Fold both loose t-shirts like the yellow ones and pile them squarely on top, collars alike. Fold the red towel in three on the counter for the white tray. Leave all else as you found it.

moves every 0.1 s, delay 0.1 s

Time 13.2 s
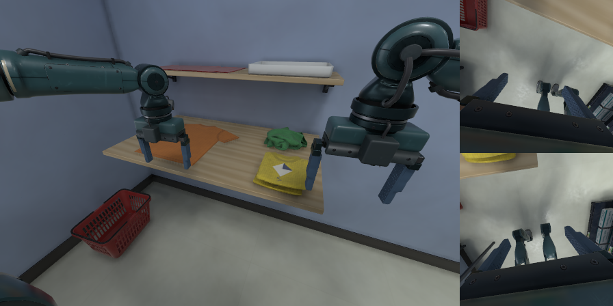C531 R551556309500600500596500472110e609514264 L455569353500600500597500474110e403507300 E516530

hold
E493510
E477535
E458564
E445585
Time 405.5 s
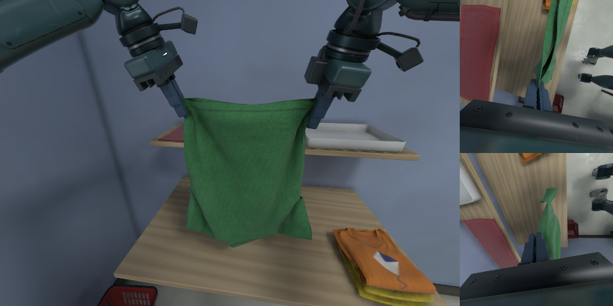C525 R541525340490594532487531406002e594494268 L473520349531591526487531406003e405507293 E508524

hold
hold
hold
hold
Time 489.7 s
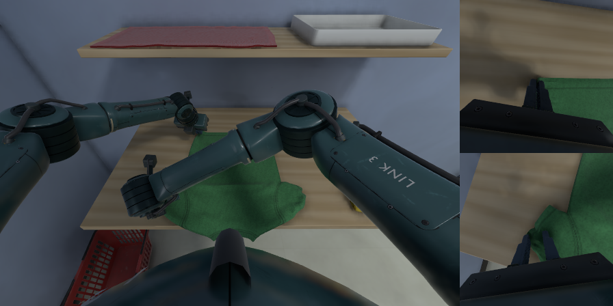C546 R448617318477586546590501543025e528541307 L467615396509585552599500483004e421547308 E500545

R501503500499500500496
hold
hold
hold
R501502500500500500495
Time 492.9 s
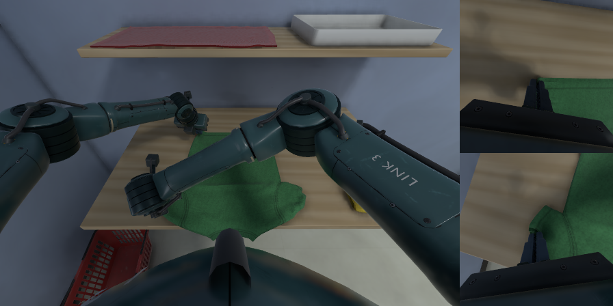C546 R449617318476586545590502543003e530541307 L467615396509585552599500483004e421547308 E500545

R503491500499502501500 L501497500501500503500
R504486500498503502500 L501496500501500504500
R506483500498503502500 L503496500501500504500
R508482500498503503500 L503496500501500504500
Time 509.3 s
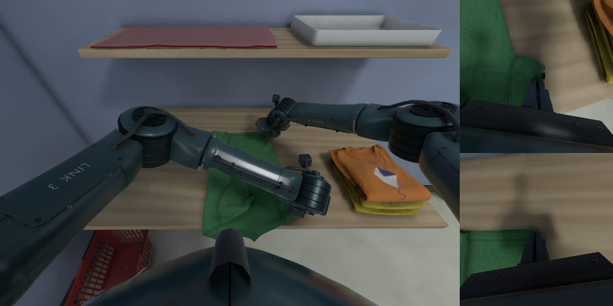C546 R534617396488583554598500521003e581546309 L549618320523586546591498458004e465548308 E500545

hold
R499504499499500499500 L498500501499499500500
R499503499499500498500 L498496501
R498501500499500497500 L497491501498498499500
R498499500499500496500 L496486500497497498500
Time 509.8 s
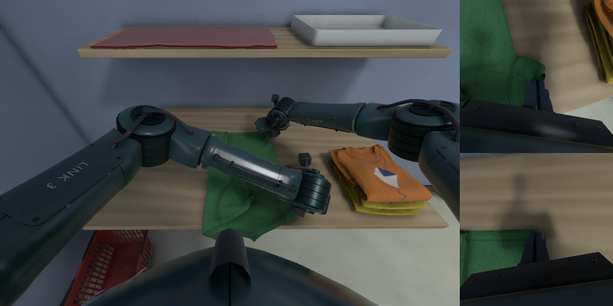C546 R534617396489584554598499521003e580546309 L548616320523586546591498459004e465548308 E500545

R497497500500500495500 L494482500497496497500
R497496500500500495500 L493481500497496497500
R497495500500500495500 L492482500497497497500
R497495500500500495500 L491483499497497497500
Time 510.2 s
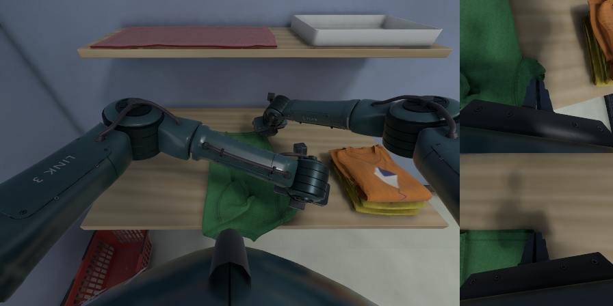C546 R533616396495585553597492521002e577544310 L545609320524587543593492464004e461545309 E500545

R496496500500500495500 L489484499498496497500e487491503
R495496500500500495500 L488485499498496496500e485492503
R495496500500500496500 L486487499497497496500e482494503
R495497500500500496500 L483487500497497496500
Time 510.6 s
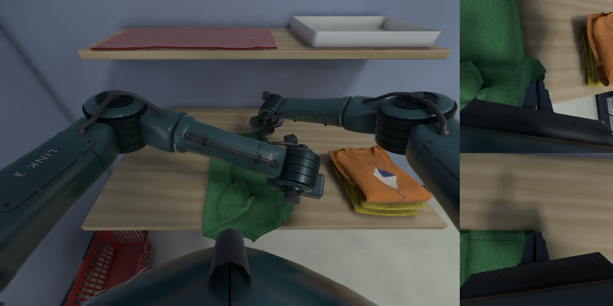C546 R531615396501585553597485521002e574543311 L541603319526587541594486470004e454543311 E500545

R495496500500500495500 L483487500498497496500
R494497500500500495500 L482490499497497497500
R493497500500500496500 L481493498497497497500
R494498501500500496500 L481495499497498496500
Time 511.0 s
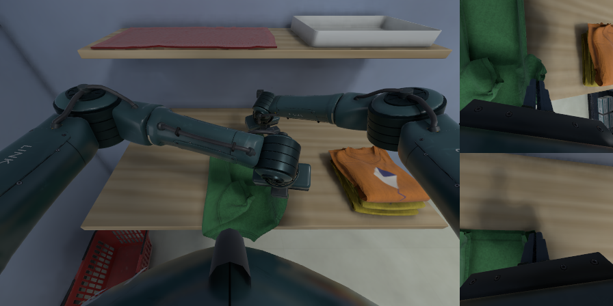C546 R529613396507584553595479521002e570542311 L533598319529587539594480474004e445541311 E500545

R494498500500500496500 L481496499497498496500
R493498500500500496500 L481497499497497496500
R493498500500500496500 L480498498497497496500e476499497
R493499500500500495500 L479498498497497497500
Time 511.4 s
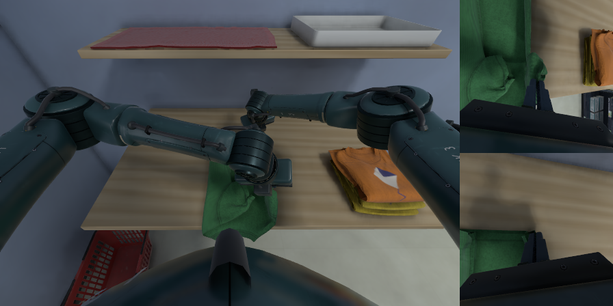C546 R526612396512584553594473521002e565541312 L525596318533587536594473479004e434542311 E500545

R493499500500500495500 L480498499497498497500
R493499500500500495500 L481499499497498496500
R493501500500500496500 L480502499497497496500
R494501500500500496500 L480503499496497496500
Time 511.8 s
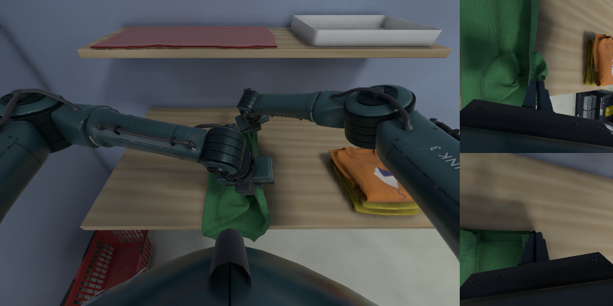C546 R523612396518583553592466521002e559541312 L516595318537586534593467483004e423542309 E500545

R494501500500500495500 L480506498496497496500
R493501500500500495500 L481509498496498495500
R494502500500500495500 L483510499497498495500
R495502500500500495500 L484511499497497496500
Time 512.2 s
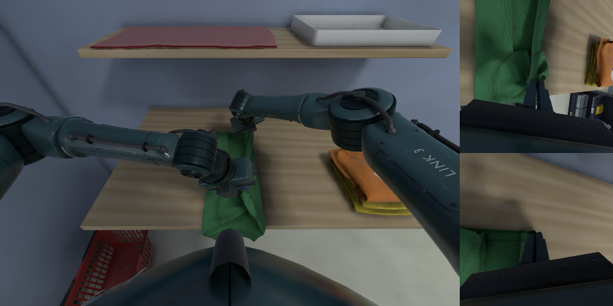C546 R520612396523581553589460521002e554542312 L508598317542586531591460489004e411546305 E500545

R496503500500500495500 L486513499496497496500
R496503500500500495500 L489514499495498495500e483508489
R496504500500500495500 L491516499496498495500e483509489
R498504500500500494500 L491517499496498495500e487510489
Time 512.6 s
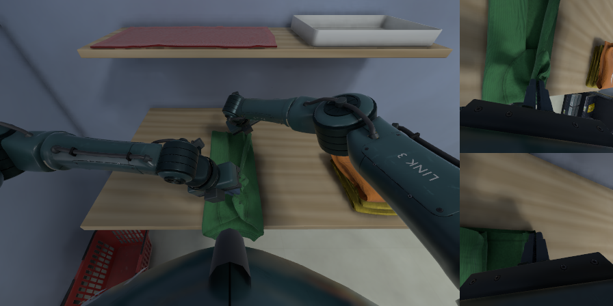C546 R519613396529580553586454521002e548545311 L502604317546584528588453495004e403550300 E500545

R498504500500500495500 L493517499496498495500
R498504500500500496500 L495515500497498496500
R499503501501500497500 L497513500497498497500
R499503500500500498500 L498509500498499498500
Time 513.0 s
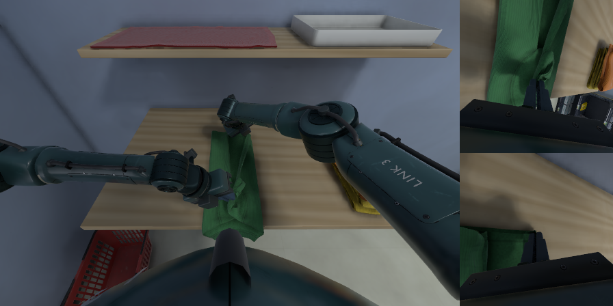C546 R518615396535577553583448521002e542547310 L500611316551582525585447500004e398554295 E500545

R500502500500500499500 L499505500
hold
hold
hold
hold
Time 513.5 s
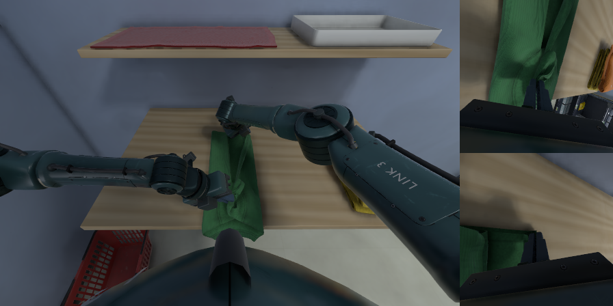C546 R518615396536577553582447521002e540548310 L499613316552582524584446501004e397556294 E500545

R500500500500500500504
R500499500500500501507 L500500500500500500505
R500499501500500502500 L500500500500500502500
R499499501500500504506 L500501500500500503507
R499499500500500505500 L499501500500500504500
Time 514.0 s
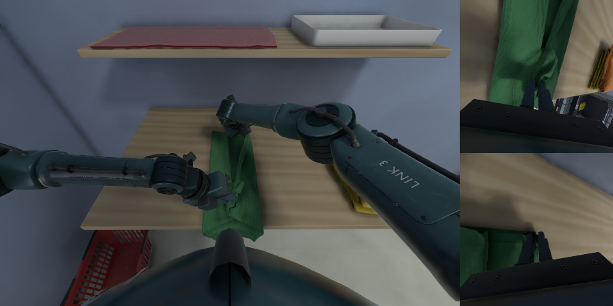C546 R518615396535577553583448521009e541548310 L499613316551583524585447501008e397556294 E500545

R499498500500500506507 L499500500500500506507
R498498500500500508500 L499499500500500508500
R498499501500500510506 L498500500500500509506
R497499501500500511500 L497500500500500510500
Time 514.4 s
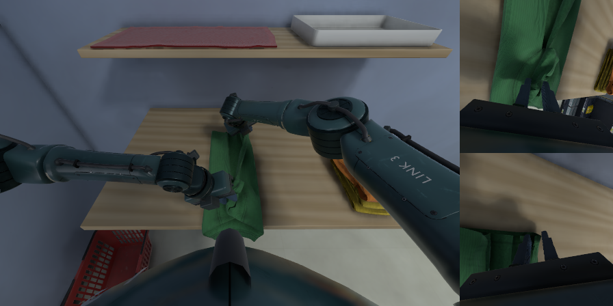C546 R517614396528580553587456521022e546546311 L499613316544587524589455501022e401554297 E500545

R496499500500500511500 L496500500500500512500
R496499500500500510500 L496500500500500511500
R495500500500500509500 L495500500500500508500
R491500500500500507500 L491501500500500506500e504492503
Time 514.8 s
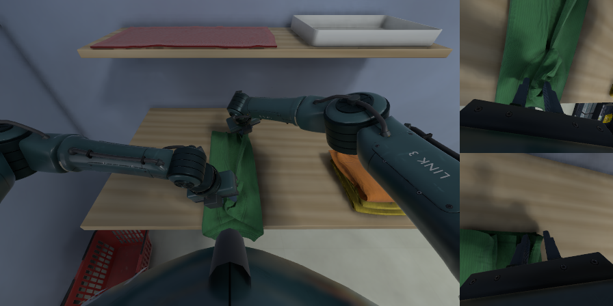C546 R515614396515583553593470521028e553544312 L497612316530592524595469501028e406551301 E500545

R489501500500500505500 L488501500500501506500
R487501500500500504500 L486501500500500505500
R486501500500500503500 L486501500500500503500
R488500500500500502500 L488501500
